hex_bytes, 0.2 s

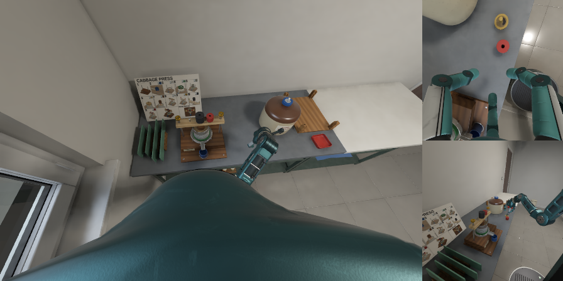R 271 702 382, 15 96 23, -19 26 -95, 59, tips 0 -38 152, 33 19 152, -33 19 153. Base. Camera 858, 0 87 50, 100 0 0

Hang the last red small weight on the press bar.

97B7BD9AE7617D588C993800800800800800800800800800800800800
